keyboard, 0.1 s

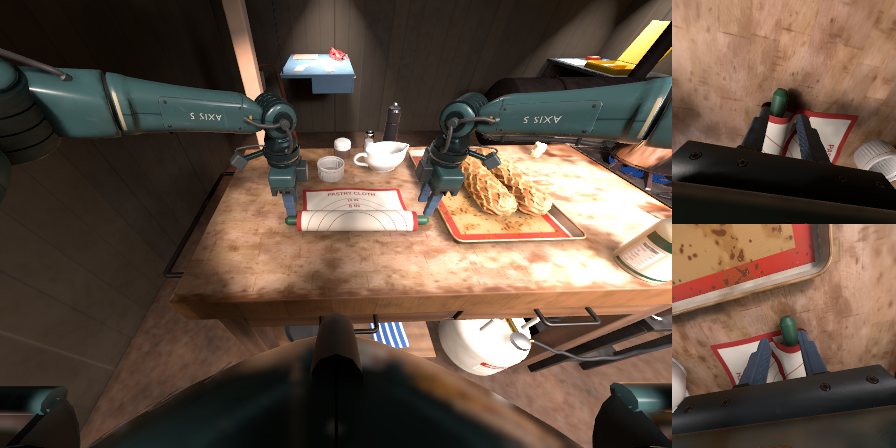R 218 354 414, -1 100 6, 2 6 -100, 36. L -106 354 412, 0 100 5, -1 -5 100, 36. Base. Camera 1331, 0 72 70, 100 0 0

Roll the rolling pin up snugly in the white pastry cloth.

R> d1 s2 L> f1 s2
